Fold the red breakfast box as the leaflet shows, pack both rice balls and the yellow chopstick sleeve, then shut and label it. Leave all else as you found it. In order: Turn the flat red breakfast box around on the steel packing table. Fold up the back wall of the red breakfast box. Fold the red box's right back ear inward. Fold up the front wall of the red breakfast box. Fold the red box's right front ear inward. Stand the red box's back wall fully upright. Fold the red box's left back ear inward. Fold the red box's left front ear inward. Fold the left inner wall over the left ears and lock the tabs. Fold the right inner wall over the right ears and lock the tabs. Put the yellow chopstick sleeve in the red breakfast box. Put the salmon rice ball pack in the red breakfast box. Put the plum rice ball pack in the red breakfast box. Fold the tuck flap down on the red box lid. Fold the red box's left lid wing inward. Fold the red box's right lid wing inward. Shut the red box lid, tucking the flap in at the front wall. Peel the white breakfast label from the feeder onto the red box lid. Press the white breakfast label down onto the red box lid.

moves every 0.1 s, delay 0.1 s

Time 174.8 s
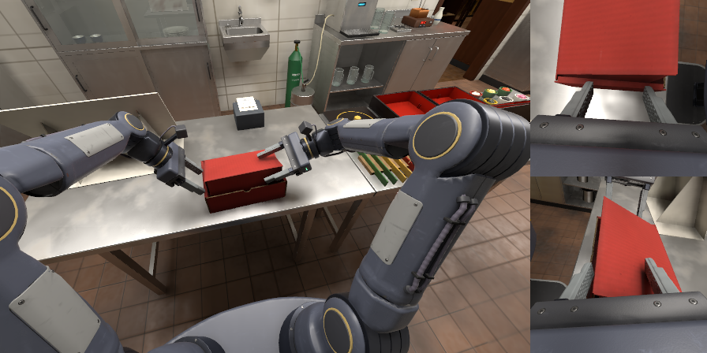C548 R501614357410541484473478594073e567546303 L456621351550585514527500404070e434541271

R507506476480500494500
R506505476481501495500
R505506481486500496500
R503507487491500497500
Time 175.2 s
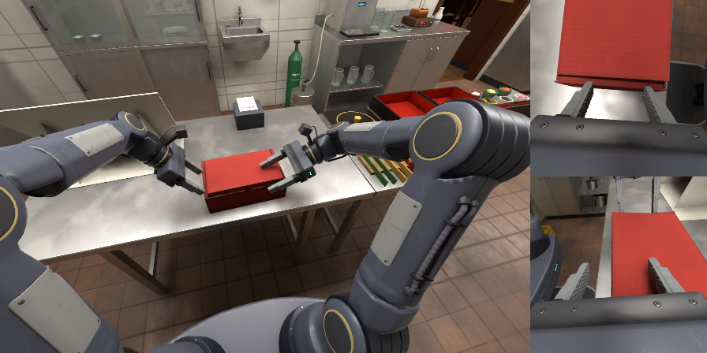C548 R503616348413542474473503596081e566545302 L456621351550585514527500404070e434541271

R502508492
R501508494
R501505497
R500503498
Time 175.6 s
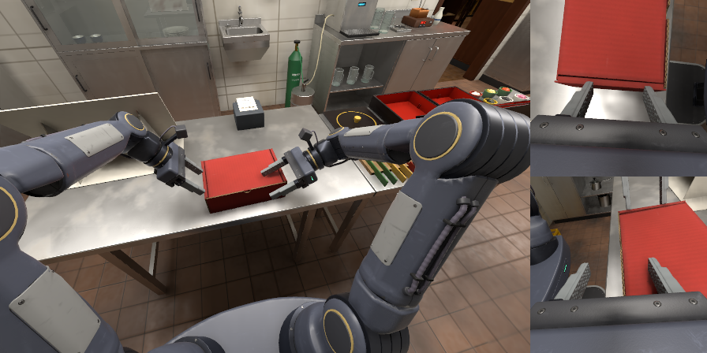C548 R504619346413542473473506596081e566545302 L456622351550585514527500404070e434541271

hold
hold
R508483503501501498460 L493491494499498502460
R515463506505502497460 L486472489498493503460
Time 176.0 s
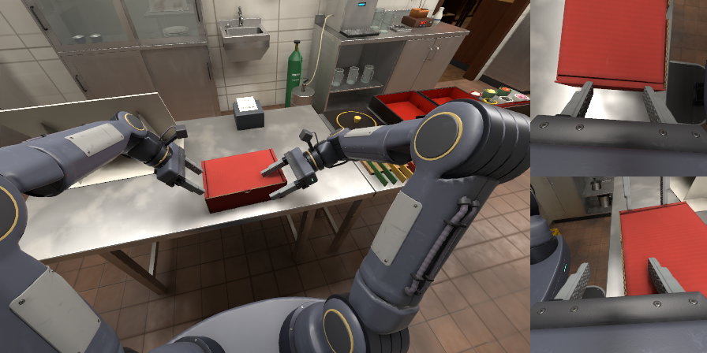C548 R505617346413542473473506596081e567544300 L455621350549586514528499404070e434541269

R512451506517506496460 L484456485498483503460
R503454505527510494500 L485453482497473503500
R497457506533512493466 L485456480496467503470
R495460507534512493500 L485459481495465503500
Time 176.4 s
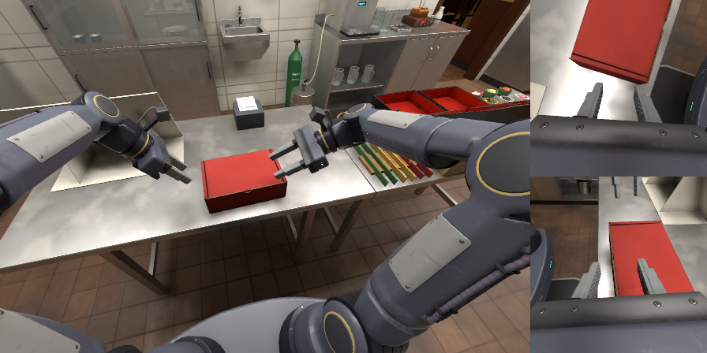C548 R508598349415553499484475596041e573539278 L449603344539589525558498419030e431537252

R495462507533512493500 L485462482495465502500
R495461508534513493500 L485461481495464502500
R496460507534513493500 L485462480495465502500
R496458507534513492500 L485461480495464503500
